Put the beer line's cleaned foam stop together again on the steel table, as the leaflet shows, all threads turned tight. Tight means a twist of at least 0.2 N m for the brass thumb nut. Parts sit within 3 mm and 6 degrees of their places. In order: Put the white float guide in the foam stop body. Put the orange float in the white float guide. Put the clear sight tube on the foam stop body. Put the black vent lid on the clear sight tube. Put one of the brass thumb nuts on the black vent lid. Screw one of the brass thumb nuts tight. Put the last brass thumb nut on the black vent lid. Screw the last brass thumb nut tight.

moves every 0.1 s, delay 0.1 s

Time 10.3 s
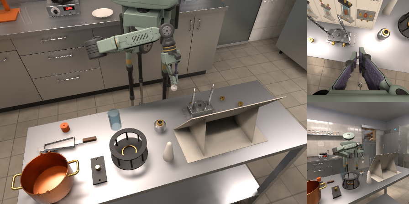C546 R535682463520588457410500457004e432651486

R553499493500496499500
R550498485500496499500e546501477
R543501475500497500500e542514476
R533506468499498500500e531517482
R522511470e519512490
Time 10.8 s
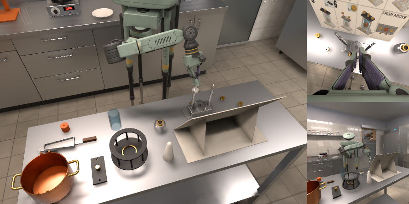C546 R561682456523589460413500451004e457648473

R513512478
R507512487
R501511494
R499508499
R499505500
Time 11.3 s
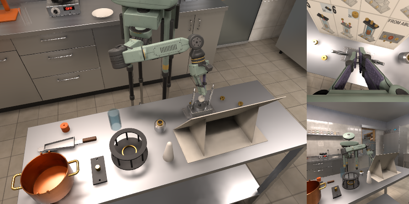C546 R566688448523588459413500451004e464653470

R500503499
R500502499
hold
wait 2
R500501500
R500504500
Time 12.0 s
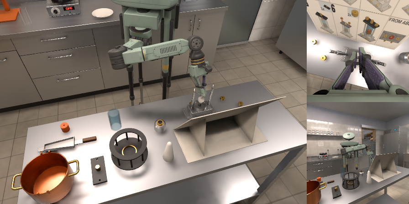C546 R566689448523588459413500451004e463653470

R500506501
R500506501
R500505500
R500506500
R500506500
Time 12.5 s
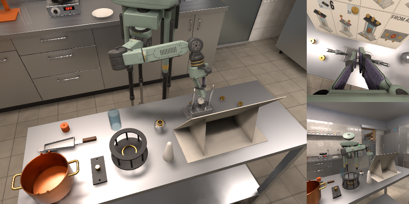C546 R566692448523588459413500451004e463655470

R500505500
R500505500
R500506500
R500506500
R500506500
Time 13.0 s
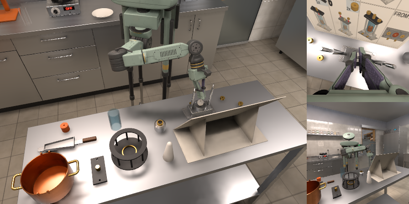C546 R566695448523588459413500451004e463656469

R500505500
R500506500
R500506500
R500506500
R500505500
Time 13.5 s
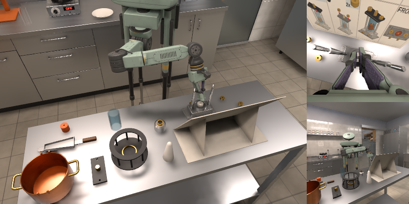C546 R566698448523588459413500451004e463657469

hold
hold
R500500500500500500518
hold
hold
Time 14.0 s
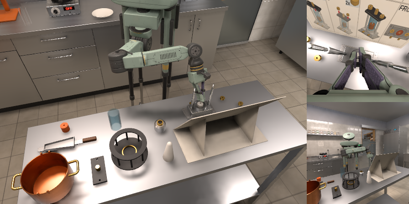C546 R566699448523588459413500451006e462658469

hold
hold
hold
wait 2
R495491507
R490480515
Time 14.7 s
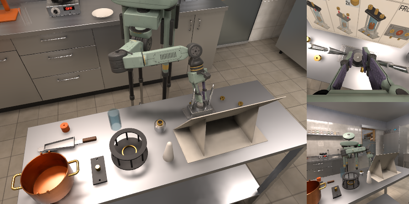C546 R566699448523588459413500451024e462658469

R481472520
R471472519500502500503
R458481511500505500500
R449491501500507500507e458504517
R445498495501510500500e456509519
